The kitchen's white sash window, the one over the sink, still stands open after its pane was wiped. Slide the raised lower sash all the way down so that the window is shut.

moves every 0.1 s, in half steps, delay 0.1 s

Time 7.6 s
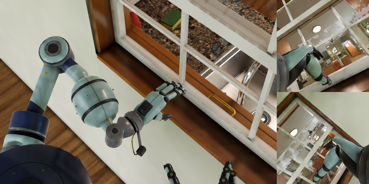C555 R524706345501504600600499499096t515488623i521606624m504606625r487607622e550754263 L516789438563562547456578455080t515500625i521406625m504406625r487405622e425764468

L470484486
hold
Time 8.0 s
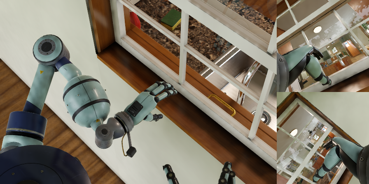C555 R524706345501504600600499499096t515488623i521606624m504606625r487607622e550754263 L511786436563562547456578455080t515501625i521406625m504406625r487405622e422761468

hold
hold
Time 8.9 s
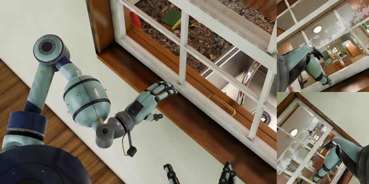C555 R524706345501504600600499499096t515488623i521606624m504606625r487607622e550754263 L511787437562562547456578455080t515501625i521406625m504406625r487405622e422762468

hold
hold
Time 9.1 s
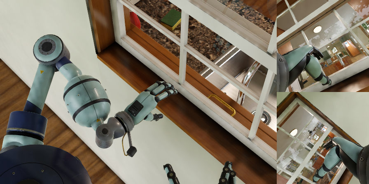C555 R524706345501504600600499499096t515488623i521606624m504606625r487607622e550754263 L511787437563562547456578455080t515501625i521406625m504406625r487405622e422762468

hold
hold
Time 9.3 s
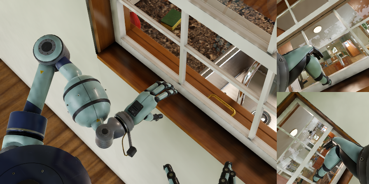C555 R524706345501504600600499499096t515488623i521606624m504606625r487607622e550754263 L511787437563562547456578455080t515501625i521406625m504406625r487405622e422762468

hold
hold
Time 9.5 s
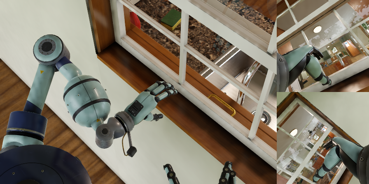C555 R524706345501504600600499499096t515488623i521606624m504606625r487607622e550754263 L511787437563562547456578455080t515501625i521406625m504406625r487405622e422762468

done
